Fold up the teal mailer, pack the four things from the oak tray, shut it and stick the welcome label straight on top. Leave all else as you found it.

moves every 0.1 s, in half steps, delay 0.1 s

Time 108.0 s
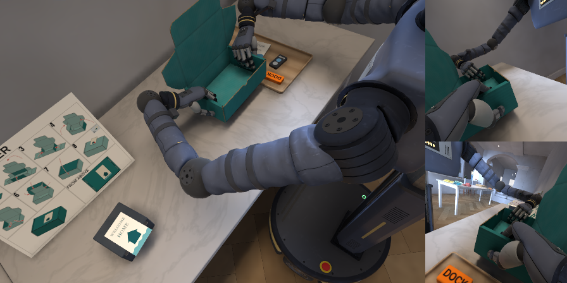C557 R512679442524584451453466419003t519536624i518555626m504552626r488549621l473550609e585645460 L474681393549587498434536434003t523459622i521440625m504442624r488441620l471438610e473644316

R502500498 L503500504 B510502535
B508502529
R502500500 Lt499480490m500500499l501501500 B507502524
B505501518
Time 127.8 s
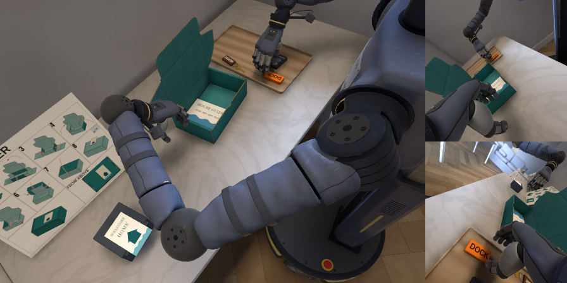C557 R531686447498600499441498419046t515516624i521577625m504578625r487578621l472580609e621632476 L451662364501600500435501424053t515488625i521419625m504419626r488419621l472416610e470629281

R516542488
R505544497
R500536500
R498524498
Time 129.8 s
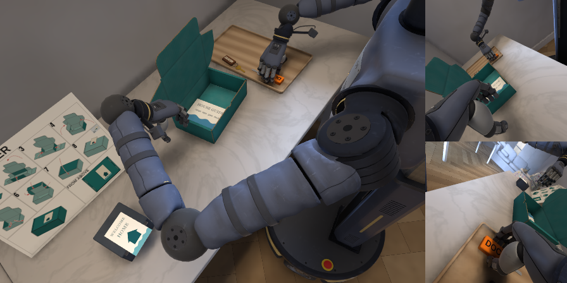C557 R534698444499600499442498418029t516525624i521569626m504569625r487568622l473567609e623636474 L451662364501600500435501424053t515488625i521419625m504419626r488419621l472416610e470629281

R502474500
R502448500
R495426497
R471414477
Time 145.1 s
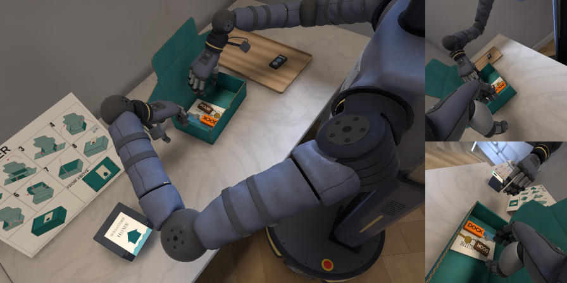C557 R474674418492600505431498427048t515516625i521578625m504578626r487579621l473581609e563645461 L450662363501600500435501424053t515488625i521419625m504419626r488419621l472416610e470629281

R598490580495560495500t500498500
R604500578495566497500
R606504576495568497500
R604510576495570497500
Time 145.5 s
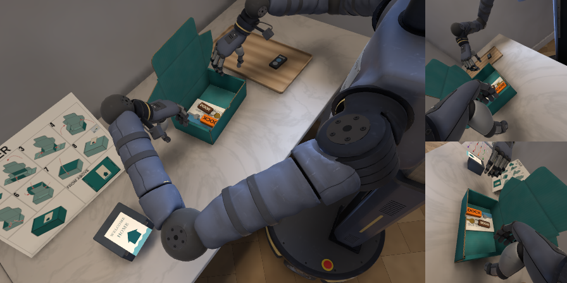C557 R496671436496600505407498463054t515512625i521581625m504581626r487581621l473584609e587644472 L451662364501600500435501424053t515488625i521419625m504419626r488419621l472416610e470629281

R604512576495570497500
R604514576495566497500
R604516576496566499500
R604520576496566499500
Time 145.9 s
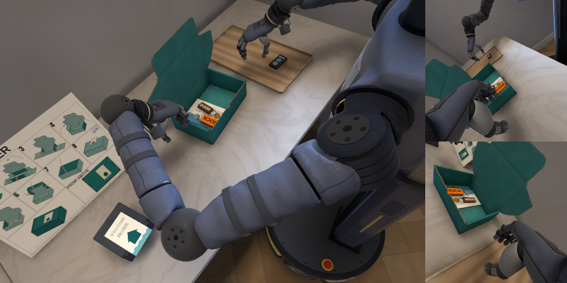C557 R518674452499600502401499513054t515512625i521581625m504581626r487581621l473584609e615637476 L451662364501600500435501424053t515488625i521419625m504419626r488419621l472416610e470629281

R603522574496566499500
R596524570496564499500
R585526564498560500500
R558524545498544500500
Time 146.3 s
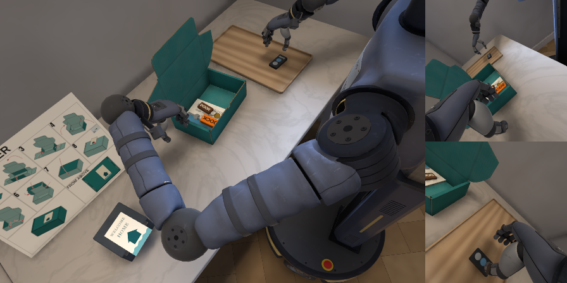C557 R540679467499600500418499557054t515512625i521581625m504581626r487581621l473584609e636618475 L451662364501600500435501424053t515488625i521419625m504419626r488419621l472416610e470629281

R534520524498526500500
R515512511500514500500
R507506505
hold
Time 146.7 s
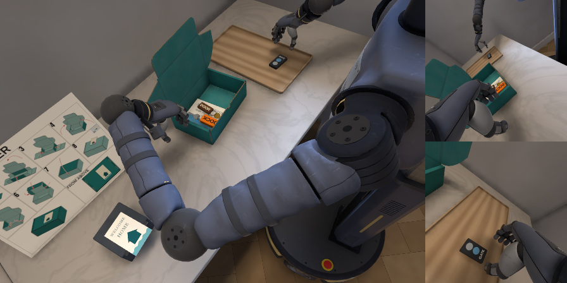C557 R546682472498600499430499571054t515512625i521581625m504581626r487581621l473584609e639609475 L451662364501600500435501424053t515488625i521419625m504419626r488419621l472416610e470629281

hold
hold
hold
R489518488
R479534476
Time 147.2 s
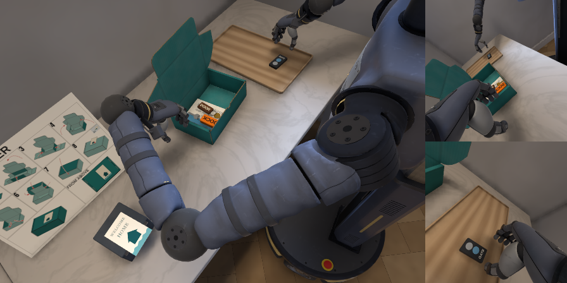C557 R546683472499600500430499571054t515512625i521581625m504581626r487581621l473584609e639609475 L451662364501600500435501424053t515488625i521419625m504419626r488419621l472416610e470629281

R473542471
R474542473500498500500
R484544481e484552491
R496544493
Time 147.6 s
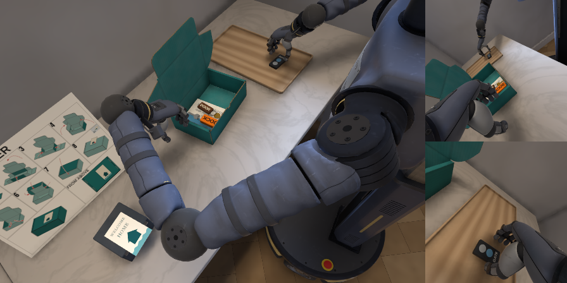C557 R541692466499600499429500570054t515512625i521581625m504581626r487581621l473584609e636625474 L451662364501600500435501424053t515488625i521419625m504419626r488419621l472416610e470629281

R500536500
R502526500 L500500500
R500514500
hold
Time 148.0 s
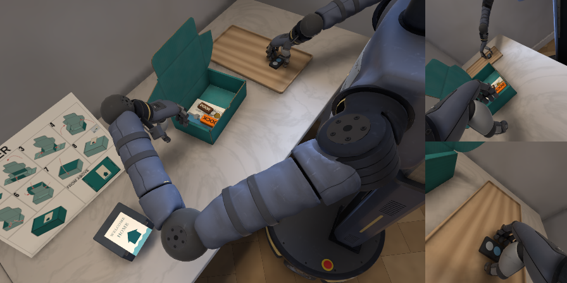C557 R541699466499600499429499570054t515512625i521581625m504581626r487581621l473584609e635630472 L451662364501600500435501424053t515488625i521419625m504419626r488419621l472416610e470629281

hold
Rt500505500i500496500m500496500r500496500l499496500
Rt500512500i500488500m500488500r500488500l499488500
Ri500488500m500488500r500488500l500488500
Rt500512500i500489500m500489500r500490500l500490500
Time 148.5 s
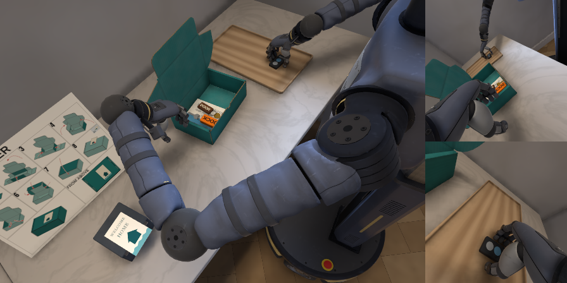C557 R540699466499600499429499570048t515514625i521577625m504577625r487577621l472579609e634631472 L451662364501600500435501424053t515488625i521419625m504419626r488419621l472416610e470629281

Rt500506500
Rt501507498i500497499m500499499r500499500l500496500
Rt501516496i500494498m500498498r500498500
Rt502523494i500491497m500497498
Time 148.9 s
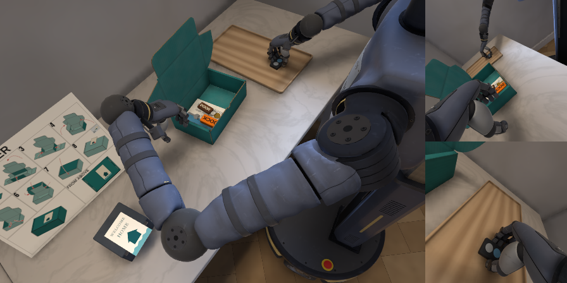C557 R540698466499600499429500570037t515518625i521569626m504569626r487569622l472569609e634631472 L451662363501600500435501424053t515488625i521419625m504419626r488419621l472416610e470629281

Rt501521495m500496498r501497499
Rt501521495i500488497m500493498r501496499l500498500
hold
Rr500497499
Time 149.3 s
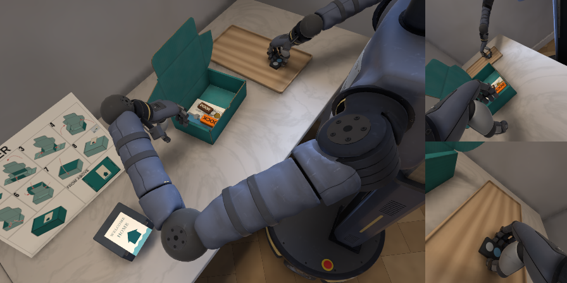C557 R540699466499600499429500570035t516520624i521570625m504570625r488569622l473567609e634631472 L451662363501600500435501424053t515488625i521419625m504419626r488419621l472416610e470629281

hold
R502500500
R502490500
R500474500
R500446502t499521495
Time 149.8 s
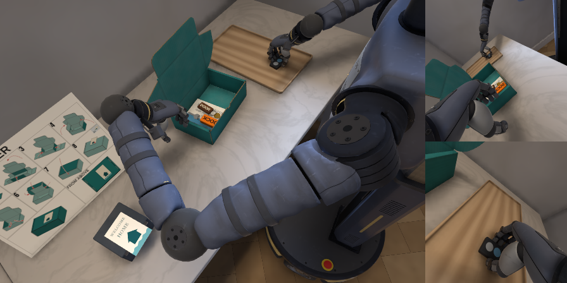C557 R541698466499600499429500570035t516520624i521570625m503570625r487569622l473565609e635630472 L450662364501600500435501424053t515488625i521419625m504419626r488419621l472416610e470629281

R495428497500496500500
R462428473500472500500
R423440446500446500500
R402454433500432500500
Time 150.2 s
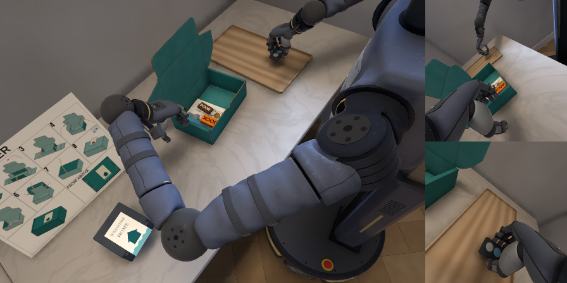C557 R538685464499600499424500564035t515520624i521570625m503570625r487569622l473565609e634626474 L451661364501600500435501424053t515488625i521419625m504419626r488419621l472416610e470629281

R397464427500430500500
R395472426500430502500
R395474426500430502500
R395478426500432502500
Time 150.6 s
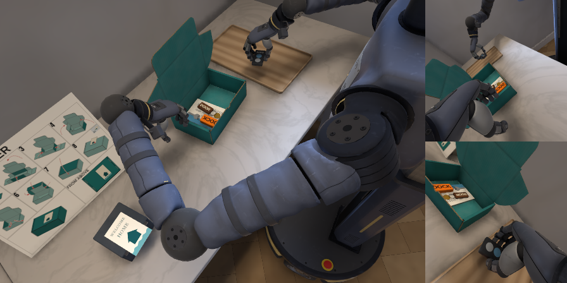C557 R516677449499600499402500519035t515520624i521570625m503570625r487569622l473565609e615639475 L450662364501600500435501424053t515488625i521419625m504419626r488419621l472416610e470629281

R395482426500432502500
R397490427500432502500
R404494432500436502500
R428504450500450502500
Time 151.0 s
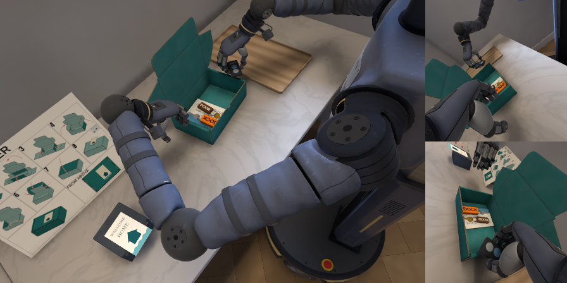C557 R494673433499600499405499469035t515520624i521570625m503570625r487569622l473565609e588645472 L450662364501600500435501424053t515488625i521419625m504419626r488419621l472416610e470629281

R455510469500468502500
R479510486500484502500
R491504496500494502500
R498502500
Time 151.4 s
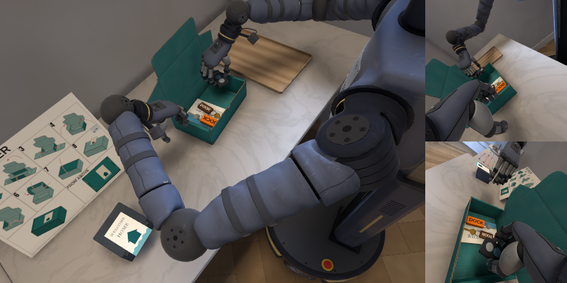C557 R482674425499600499417499444035t515520624i521570625m503570625r487569622l473565609e574645467 L450662364501600500435501424053t515488625i521419625m504419626r488419621l472416610e470629281

hold
hold
Rt499520496m501494499
R502500500
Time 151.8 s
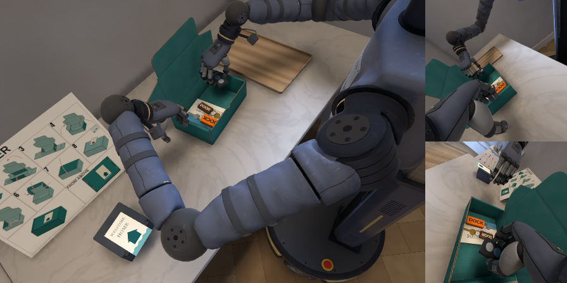C557 R482674425499600499417498444035t515520624i521570625m503570625r487569622l473565609e573645467 L450662364501600500435501424053t515488625i521419625m504419626r488419621l472416610e470629281

R507506494
R514514491
R518518490
R516522490
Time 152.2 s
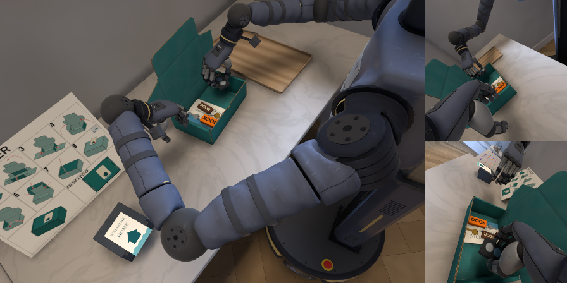C557 R484676424499600499417498444035t515519624i522569625m504569625r487569622l473565609e575646467 L450662364501600500435501424053t515488625i521419625m504419626r488419621l472416610e470629281

R509546492
R501572496
R500580498e512522487
R500570500
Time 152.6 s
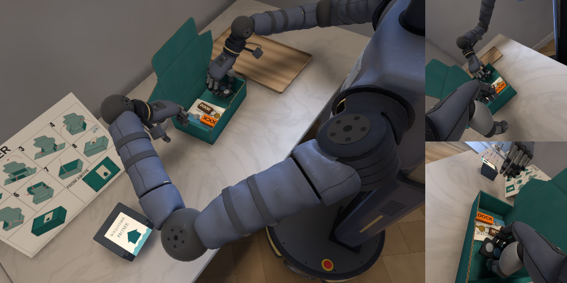C557 R485688422499600499417498444035t515519624i522569625m504569625r487569622l473565609e578650465 L450662364501600500435501424053t515488625i521419625m504419626r488419621l472416610e470629281

R500550500
R500530500
R500516500
R500508500t500516497i499492498m500496499
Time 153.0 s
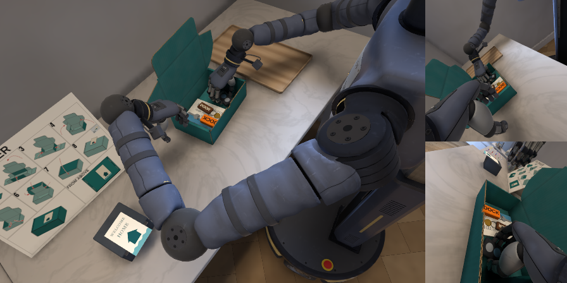C557 R485698422499600499417498444035t515519624i522569625m504569625r487569622l473565609e579653463 L450662364501600500435501424053t515488625i521419625m504419626r488419621l472416610e470629281

Rt500505499i500497499m500499499r500499500
Rt500499500i500501500m500501500r500501500l500501500
Rt500498500i500502500m500502500r500502500l500503500
Rt500497500i500503500m500503500r500504500l500504500
